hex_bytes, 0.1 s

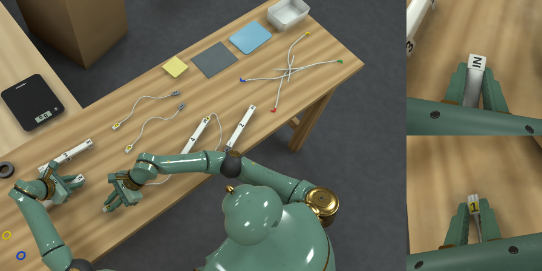R -232 1387 459, -61 70 -38, -53 0 85, 16. L -349 1378 536, 50 73 47, 68 0 -73, 22. Camera 1414, 5 88 46, 100 -6 0

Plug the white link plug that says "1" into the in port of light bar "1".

7C28517BD7C67FE83EFFF82A8458287AE808876FED
